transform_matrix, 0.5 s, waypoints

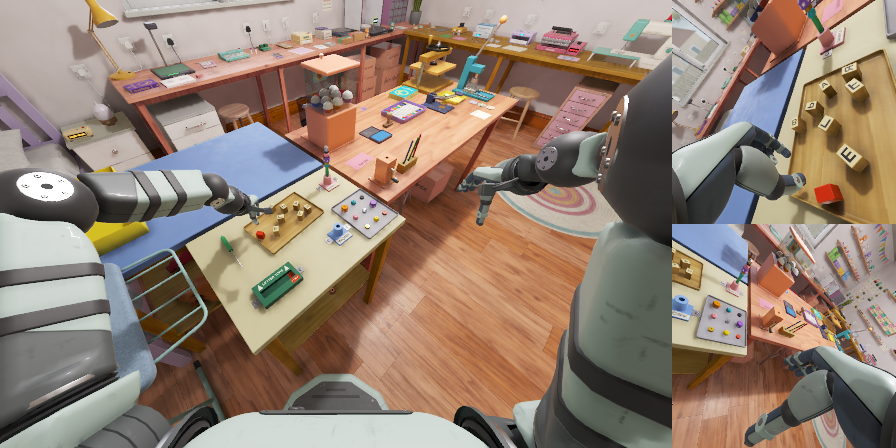R 478 -294 270, 0 0 -100, 100 0 0, 81, tips 13 -10 103, 18 89 104, 3 90 105, -11 90 102. L 616 257 67, 0 0 -100, -99 -13 0, 15, tips 13 -20 104, 13 -58 105, 5 -36 63, -9 -34 56. Camera 132 0 616, 64 0 -77, 0 -100 0
right matrix: 0.001 1.000 -0.001 0.478 1.000 -0.001 -0.001 -0.294 -0.001 -0.001 -1.000 0.270; gripper: 0.081; thumb: 0.013 -0.010 0.103; index: 0.018 0.089 0.104; middle: 0.003 0.090 0.105; ring: -0.011 0.090 0.102
left matrix: 0.126 -0.992 0.002 0.616 -0.992 -0.126 -0.004 0.257 0.004 -0.002 -1.000 0.067; gripper: 0.015; thumb: 0.013 -0.020 0.104; index: 0.013 -0.058 0.105; middle: 0.005 -0.036 0.063; ring: -0.009 -0.034 0.056

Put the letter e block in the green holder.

right matrix: 0.002 1.000 -0.001 0.478 1.000 -0.002 0.000 -0.295 0.000 -0.001 -1.000 0.269
left matrix: 0.161 -0.987 0.002 0.597 -0.987 -0.161 0.004 0.200 -0.003 -0.002 -1.000 0.069; gripper: 0.020; thumb: 0.013 -0.016 0.104; index: 0.013 -0.062 0.105; ring: -0.009 -0.033 0.056
